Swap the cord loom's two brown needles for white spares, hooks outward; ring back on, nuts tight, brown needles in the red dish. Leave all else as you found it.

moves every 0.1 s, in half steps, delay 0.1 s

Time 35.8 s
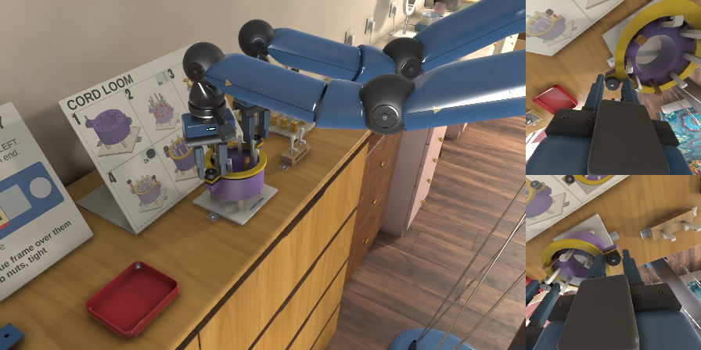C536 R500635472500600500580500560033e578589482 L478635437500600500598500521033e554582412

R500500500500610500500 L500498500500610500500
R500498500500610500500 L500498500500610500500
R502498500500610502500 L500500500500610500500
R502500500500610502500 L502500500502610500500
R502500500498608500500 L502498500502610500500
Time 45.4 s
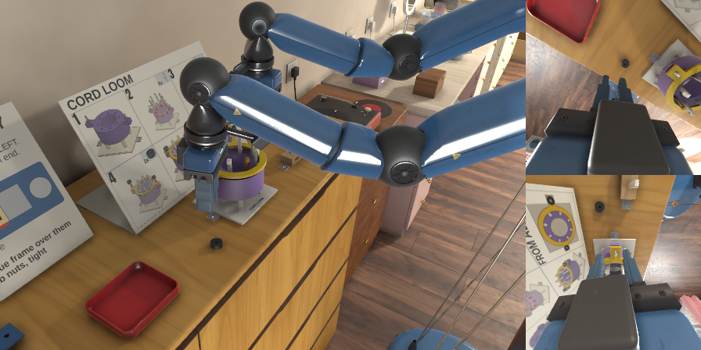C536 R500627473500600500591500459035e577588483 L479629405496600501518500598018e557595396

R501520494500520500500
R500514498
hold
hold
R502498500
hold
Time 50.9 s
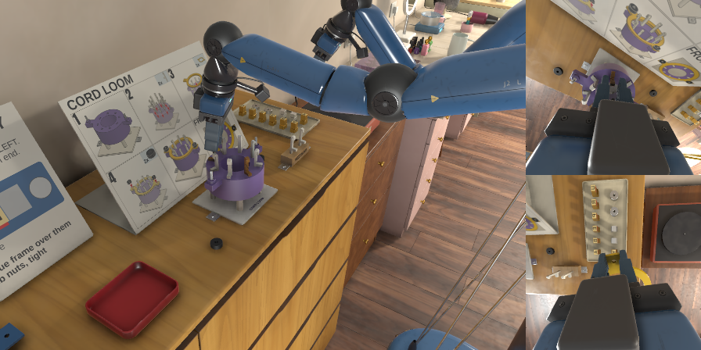C536 R535625544460590517539500592024e614625510 L476631456486599503518500598018e557581422

L500518500
hold
hold
L502498500500498500483
hold
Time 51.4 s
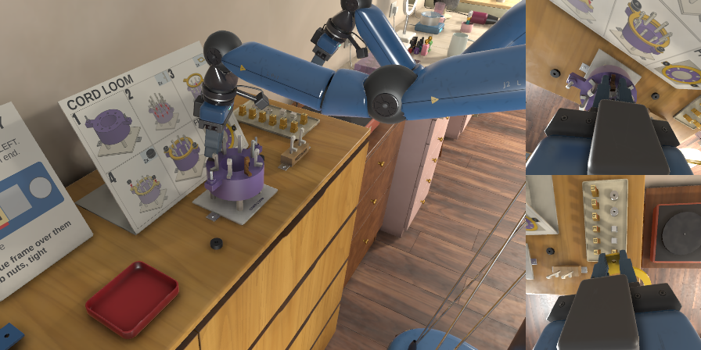C536 R535625544460590517539500592024e614625510 L476635456486599503517500598018e557581422

hold
hold
hold
hold
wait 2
L500484500
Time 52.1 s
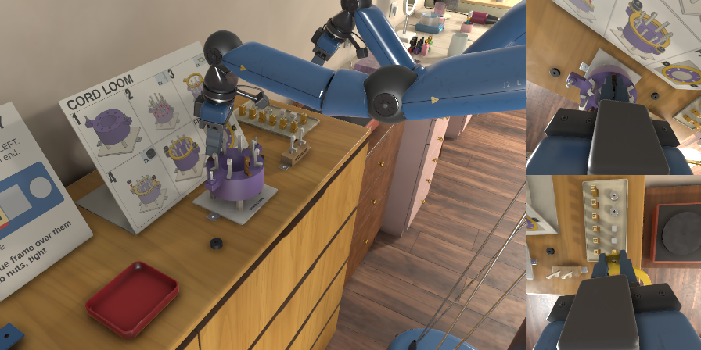C536 R535625544460590517539500592024e614625510 L476635456486599502517500599007e557581422

L500466500
L500458500
L500456498
L499450492498500502500
L493448479499498506500
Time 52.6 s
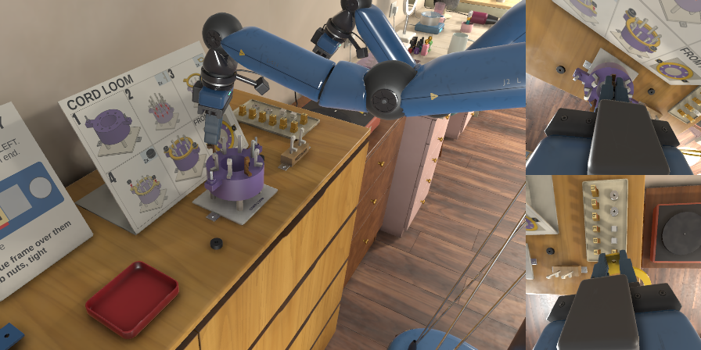C536 R535625544460590517539500592024e614625510 L476625456486599502517500599007e556580422

L477466441500494516500
L461486403500492526500
L452498384499492533500
L449498376499490536500
L451496378501490536500
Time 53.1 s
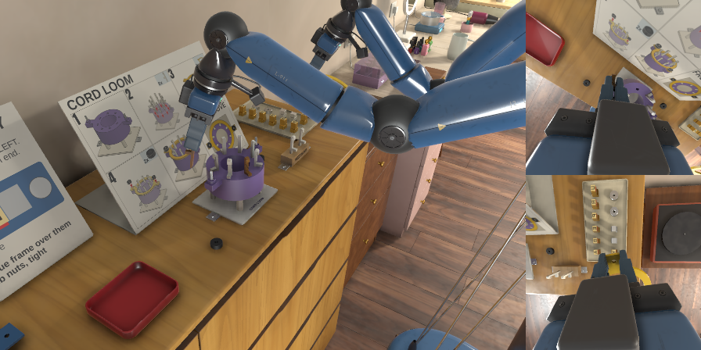C536 R535625544460590517539500592024e614625510 L467619434465594501511503599007e558591413

L452494380501490536500
L452494382501490536500
L452496382501490536500
L454506381503490536500
L457522387503492536500
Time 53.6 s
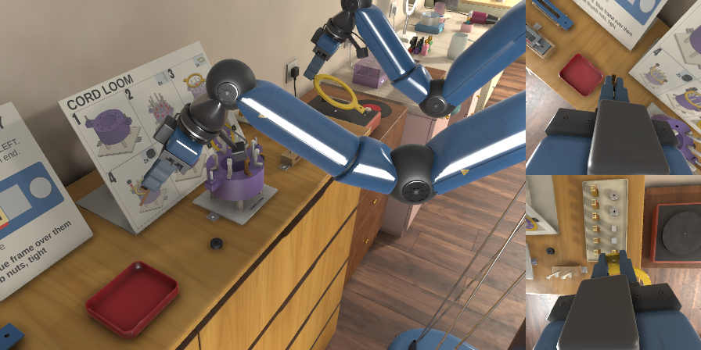C536 R535625544460590517539500592024e614625510 L454618401436577497500503600007e564604396

L464556410502494530500
L474588435503496520500
L484592460502498512500
L493580479501498508500
L497562492
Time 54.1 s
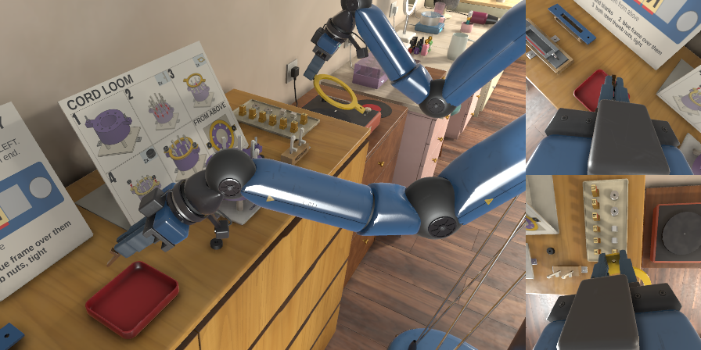C536 R535625543460590517539500592024e614625510 L446636381422562496495500600007e571612386

L500544498500500502500
L502522500
L502508500
hold
hold
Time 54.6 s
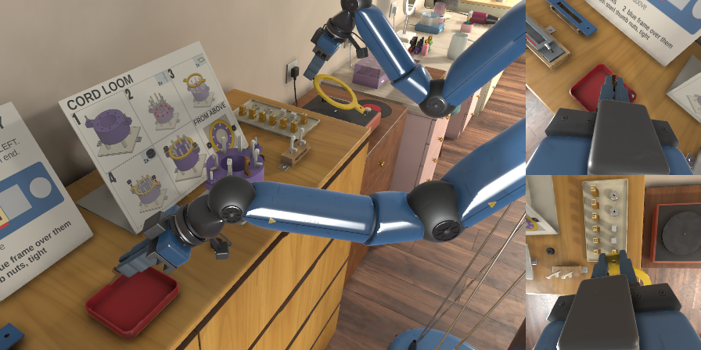C536 R535625544460590517539500592024e614625510 L446644380421561496495500600007e572614385

hold
L502514502
L502530502
L502538502
L502534500500500500519
L502518500
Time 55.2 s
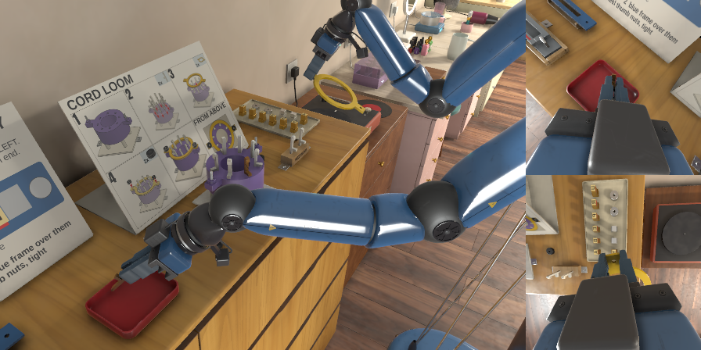C536 R535625544460590517539500592024e614625510 L446650381421561496495500600007e573614385

L502504500
hold
hold
hold
hold
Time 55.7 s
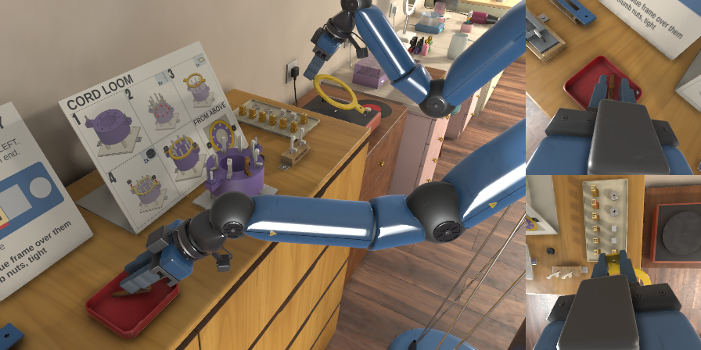C536 R535625544460590517539500592024e614625510 L446652381421561496495500600026e573614385

hold
hold
hold
L508480501
L516458502500502500492
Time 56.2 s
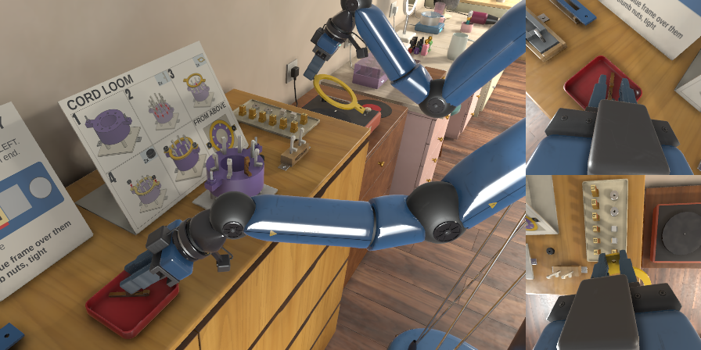C536 R535625544460590517539500592024e614625510 L446652381421561496495500600026e573614385

L523434507500504498500
L524416515497504496500
L526402526495508491500
L530400540492514487500
L542422565487524480500
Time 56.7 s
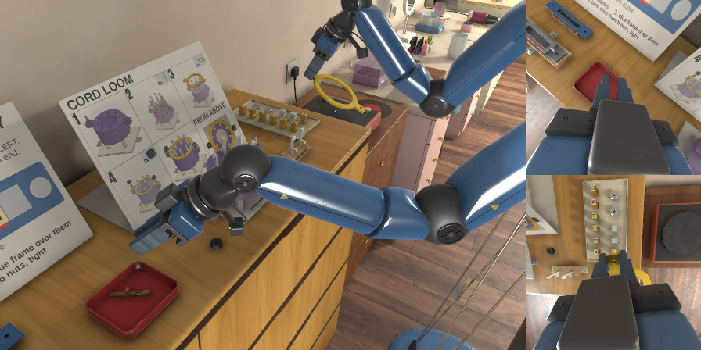C536 R535625544460590517539500592024e614625510 L453630385424564499500503600018e575616386

L557452584484532474500
L567478597484538472500
L572496604486542472500
L574504606488546472500
L574504604490548471500
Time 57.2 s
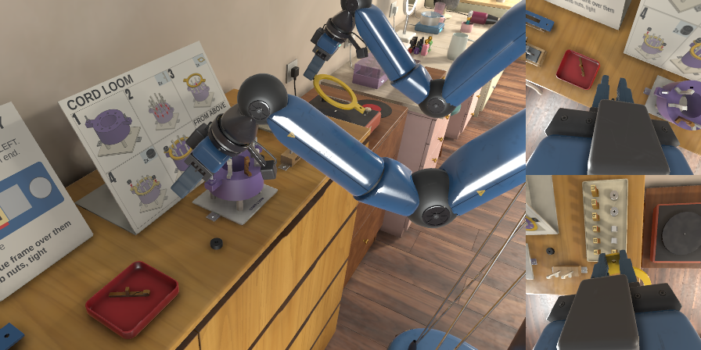C536 R535625544460590517539500592024e614625510 L470622410442581511535512593018e573614393

L574504604494548475500
L574502604496548476500
L569502597497546478500
L559502584499540482500
L546504564502530488500
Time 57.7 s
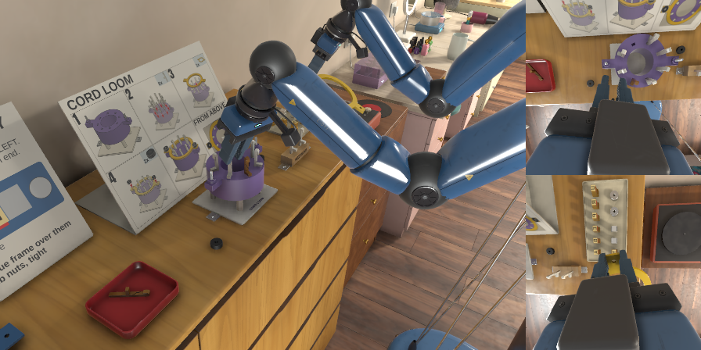C536 R535625544460590517539500592024e614625510 L489623437469592526573505568018e572612403

L531508544503522491500
L517516522501512496500
L507520509502506498500
L502516502
L502506500
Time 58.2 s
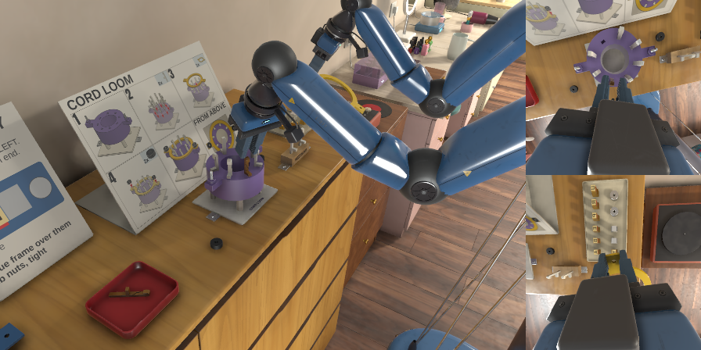C536 R535625544460590517539500592024e614625510 L495626445478593531582500557018e573612406

hold
hold
hold
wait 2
L500514500
L500530500
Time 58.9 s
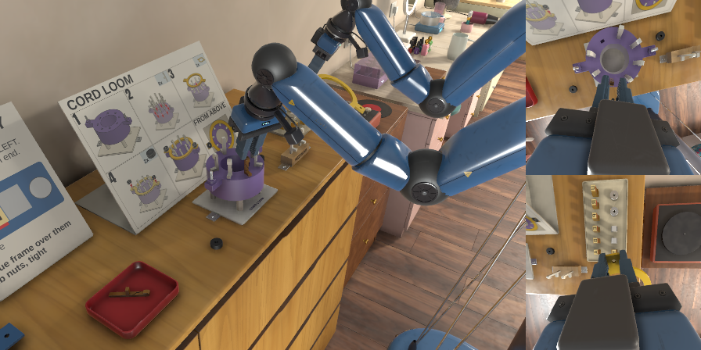C536 R535625544460590517539500592024e614625510 L495627445478593531582500557018e574612406

L500536500
L500530500
L500518500
hold
hold
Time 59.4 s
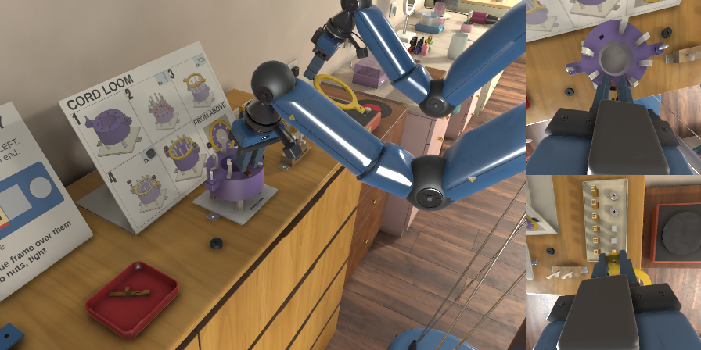C536 R535625544460590517539500592024e614625510 L495635445479593531582500557018e576615405

L502498500500500500482
hold
hold
hold
hold
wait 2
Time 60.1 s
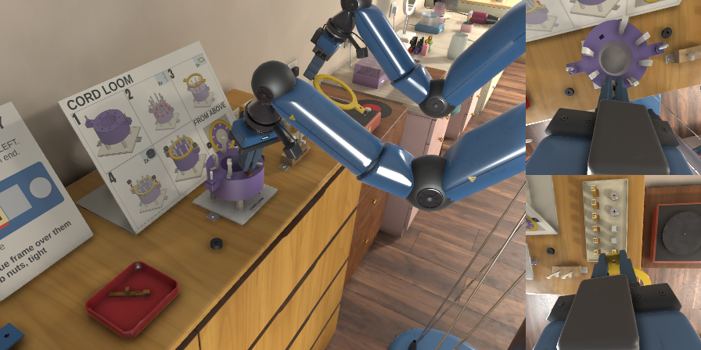C536 R535625544460590517539500592024e614625510 L495634445479593531582500557007e576615405

hold
L500484500
L500468500
L502462500
L502460500
L500454498
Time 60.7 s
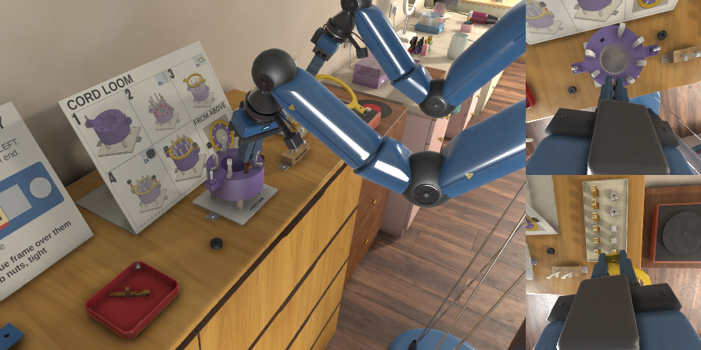C536 R535625544460590517539500592024e614625510 L495628445478593531582500557007e574613406

L495452491500496502500
L472464464499484506500
L450478433498470510500
L436490410498462514500
L428496399501458518500
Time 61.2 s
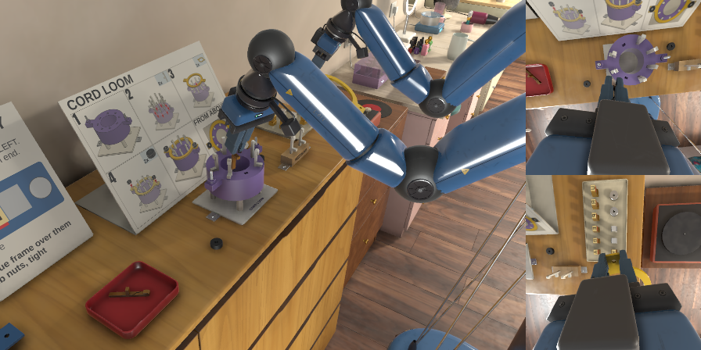C536 R535625544460590517539500592024e614625510 L487619435469591526572505569007e570610404

L426498398503456520500
L426498398503456522500
L428496399506458523500
L429494401508460525500
L428496399510462527500
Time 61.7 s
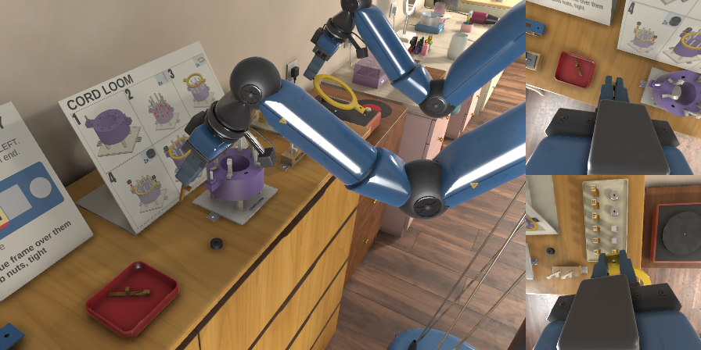C536 R535625544460590517539500592024e614625510 L467618407444582512537512592007e569610394

L428498397512462528500
L428506399514464528500
L434522407516468526500
L449554427513474522500
L464580451509482517500
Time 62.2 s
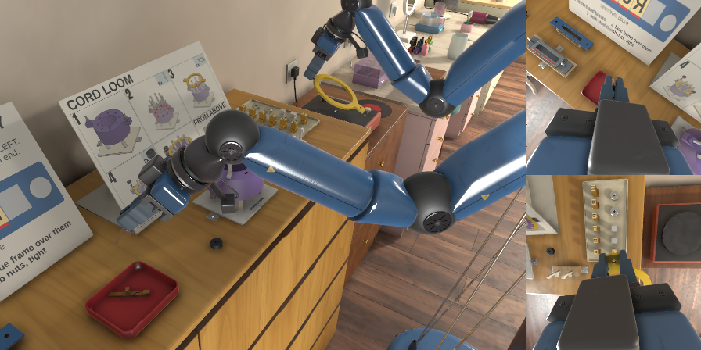C536 R535625543460590517539500592024e614625510 L448621380425566499503504600007e568609385

L479582471506490511500
L489570483503494508500
L495554493
L499538496
L502520500
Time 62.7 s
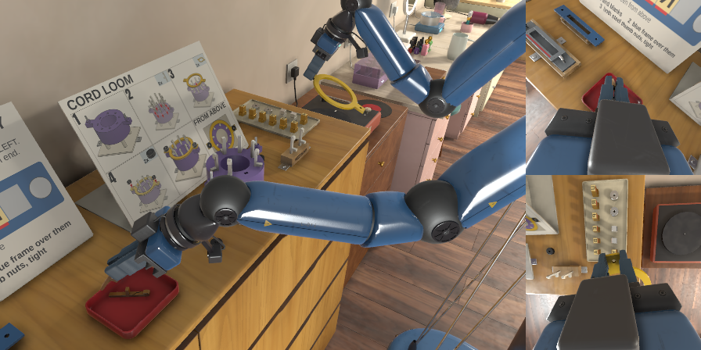C536 R535625544460590517539500592024e614625510 L444640374420560496495500600007e570612382

hold
hold
L500500500
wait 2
L504516499
L506532501
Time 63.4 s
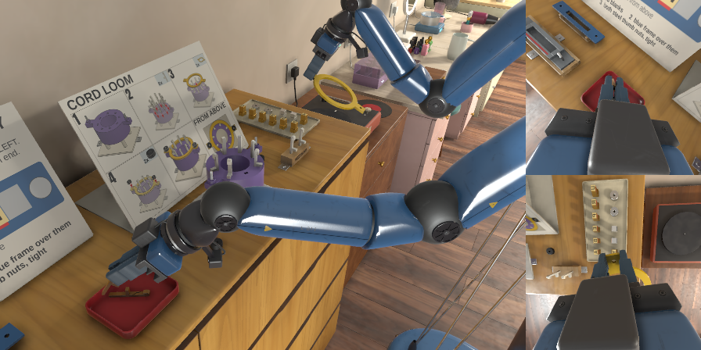C536 R535625544460590517539500592024e614625510 L444642374420560496495500600007e570612382

L504536501
L502532502502500500519
L502520500
hold
hold
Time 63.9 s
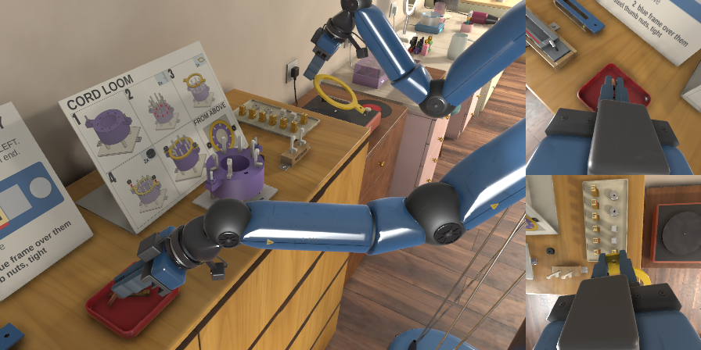C536 R535625544460590517539500592024e614625510 L444650374420560496495500600007e571613382

hold
hold
hold
hold
hold
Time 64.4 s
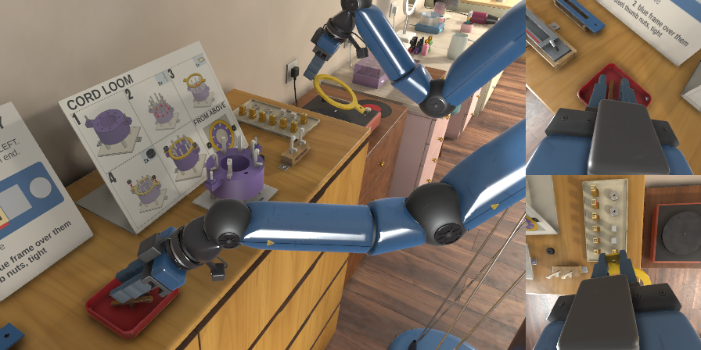C536 R535625544460590517539500592024e614625510 L445650374420560497495500600026e571613382

hold
hold
L502496500
L510478501
L518458501500500500492
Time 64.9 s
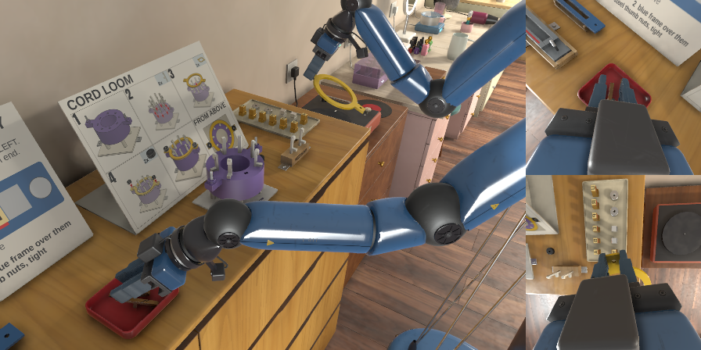C536 R535625544460590517539500592024e614625510 L445650374420560497495500600026e571613382

L522432509
L523412517497500496500
L522400527495502493500
L526396539495504491500
L537414561494506485500
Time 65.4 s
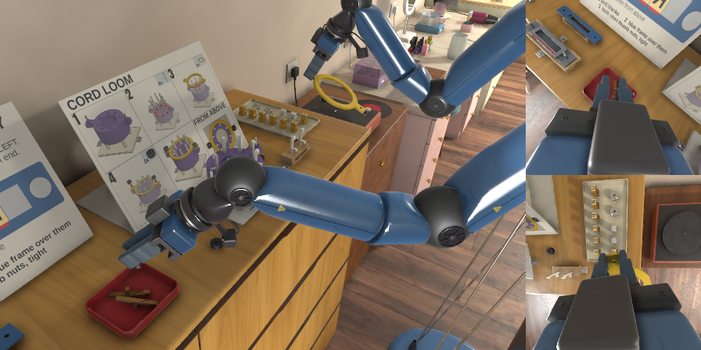C536 R535625543460590517539500592024e614625510 L450630378422562496496501600018e573615384

L551442583491508481500
L559470598491508477500
L564492606490508475500
L567502607490510473500
L566504605490512473500
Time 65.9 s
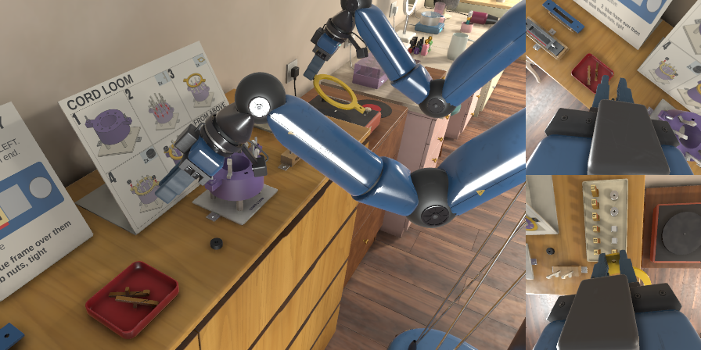C536 R535625544460590517539500592024e614625510 L464617400434575496504509600018e572613394

L566502605492512475500
L569504607492512475500
L569504609492512473500
L569502607492512473500
L569502607494512475500
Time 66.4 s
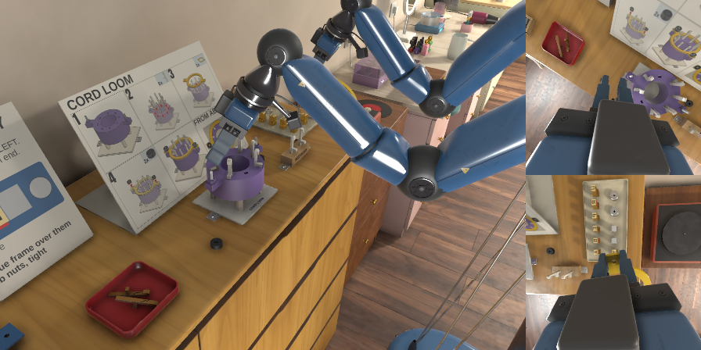C536 R535625544460590517539500592024e614625510 L483618429453588495517515597018e573611409

L567502607497514480500
L565500608502516488500
L565500608507516495500
L565500608510516497500
L565500608511516494500
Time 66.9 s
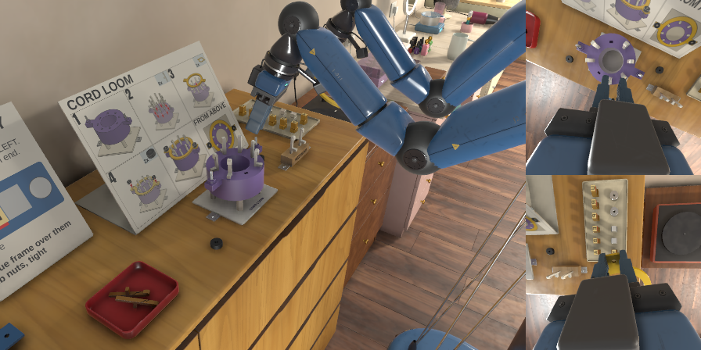C536 R535625544460590517539500592024e614625510 L501618459466594500532512594018e577608423

L565498608511516490500
L562500606510516486500
L562504602508516483500
L558512592503516481500
L549532572496512476500
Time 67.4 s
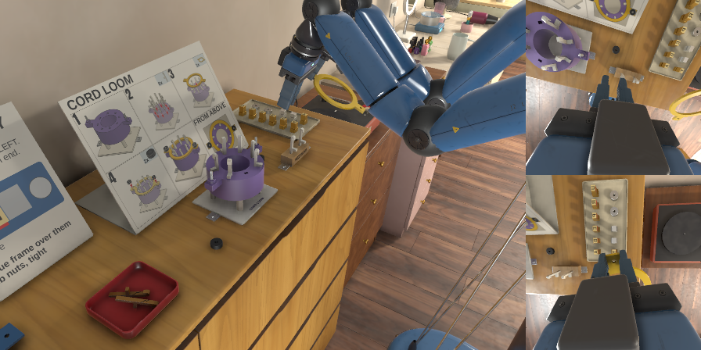C536 R535625544460590517539500592024e614625510 L518619488476596512547500588018e582604435

L540554551488508472500
L531568534484506472500
L521572519485504478500
L511558508490502485500
L507540503492500489500
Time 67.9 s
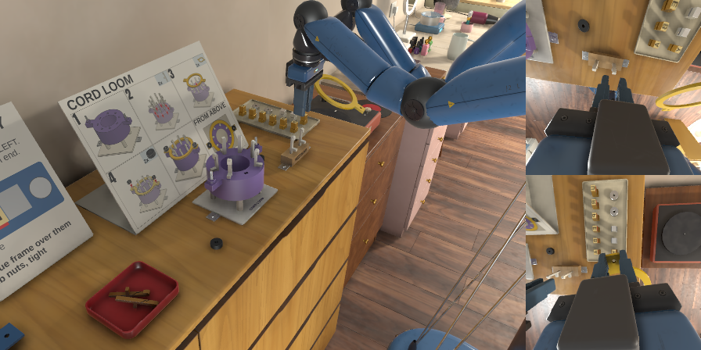C536 R535625544460590517539500592024e614625510 L528634502500600503553498585018e581595443

L504526499490500489500
L504520497490502489500
L502510500493502495500
hold
hold
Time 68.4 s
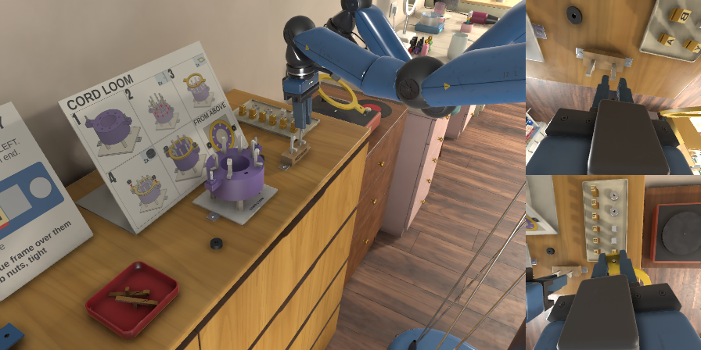C536 R535625544460590517539500592024e614625510 L529642502509599494553500585018e578586447

hold
hold
L500516498
L498530498500498500500
L498534500
